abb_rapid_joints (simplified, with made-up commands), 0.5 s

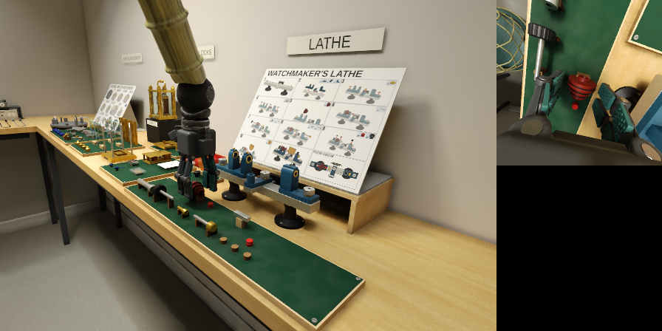R joints 133 -16 13 98 2 -33 112, 734 19 41, 0 0 -100, 100 -7 0, 62. Torso joints 688. Base. Camera 312 -523 305, 72 63 -29, 67 -74 3
MoveAbsJ [133.0,-15.9,12.5,98.4,2.4,-32.6,112.3], v10, fine, tool0;
g_MoveTo 62.0;
Set_torso [688.0];
Set_base [0.0,0.0,0.0];

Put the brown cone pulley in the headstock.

MoveAbsJ [132.9,-16.0,12.5,98.4,2.4,-32.5,112.3], v10, fine, tool0;
g_MoveTo 21.9;
